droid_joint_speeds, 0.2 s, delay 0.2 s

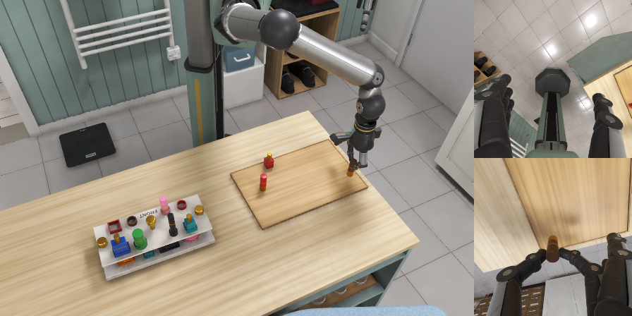R joints -42 131 17 93 -55 27 6, 525 -486 105, 1 -1 -100, -44 90 -1, 15, tips 0 -18 144, 23 88 140, 0 15 146, -23 89 140. L joints 143 10 -118 97 -67 49 -96, 485 30 315, 0 0 -100, 0 -100 0, 126, tips 0 76 145, 23 -74 147, 0 -74 147, -23 -74 147. Torso joints 725. Base. Camera 378 -1441 1122, -16 65 -75, 97 24 0

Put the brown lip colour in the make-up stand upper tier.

[0.94, -0.42, -0.66, 0.32, -0.39, -0.17, -0.36, 1.00, 0.000, 0.000, 0.000, 0.000, -0.019, 0.007, 0.000, 0.000, 0.000, 0.000, 0.000, 0.000, 0.00, 0.01, -0.01, 0.00, 0.00, 0.00, -0.01, 0.00, 0.000, 0.000, 0.000, 0.000, 0.000, 0.000, 0.000, 0.000, 0.000, 0.000, 0.000, 0.000, 0.000, 0.000, 0.000, 0.00]
